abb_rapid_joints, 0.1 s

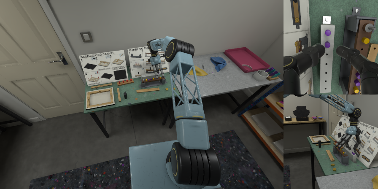R joints 11 71 20 52 -33 66 -173, 933 -87 108, -8 -18 -98, -99 -8 10, 20, tips 0 -23 176, 30 124 158, 0 21 178, -30 124 157. Torso joints 607. Camera 14 193 955, 60 -8 -80, -14 -99 0
MoveAbsJ [10.7,70.8,20.1,52.5,-32.7,66.4,-172.9], vmax, fine, tool0;
g_MoveTo 20.4;
Set_thumb [0.0,-23.2,175.5];
Set_index [30.3,124.2,157.5];
Set_middle [0.0,20.5,177.6];
Set_ring [-30.3,124.3,157.1];
Set_torso [607.3];

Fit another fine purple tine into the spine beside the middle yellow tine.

MoveAbsJ [11.4,71.2,21.7,52.2,-34.5,66.3,-172.2], vmax, fine, tool0;
g_MoveTo 20.1;
Set_thumb [0.0,-23.0,175.5];
Set_index [30.3,124.9,157.3];
Set_middle [0.0,20.4,177.7];
Set_ring [-30.3,124.2,157.3];
